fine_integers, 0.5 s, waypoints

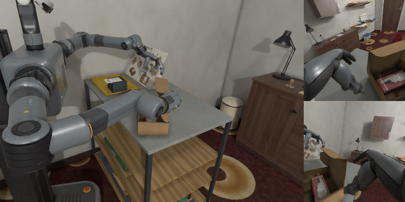R 564 -170 1034, 16 64 -75, 85 29 43, 55, tips 17 -3 123, 28 95 125, 6 44 75, -13 40 67. L 596 206 1048, 0 -42 -91, -98 18 -8, 81, tips 17 2 123, 28 -95 124, 6 -96 125, -13 -40 67. Base. Camera 307 -894 1447, 23 86 -46, 97 -23 5
56403,-17015,103354,-14499,-23481,-9922,5549,1691,-272,12350,2797,9495,12510,560,4359,7466,-1311,4028,6651,59552,20628,104783,17956,-21848,4775,8133,1676,226,12348,2803,-9542,12447,560,-9571,12455,-1309,-4011,6673,0,0,0

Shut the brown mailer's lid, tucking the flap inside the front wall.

58099,-15693,103869,-9926,-26360,-11424,5588,1703,-277,12347,2757,9517,12506,560,4375,7432,-1326,4026,6661,62235,21103,104772,14672,-22236,6124,8111,1692,238,12314,2779,-9537,12448,560,-9628,12456,-1326,-4009,6683,4,0,-3
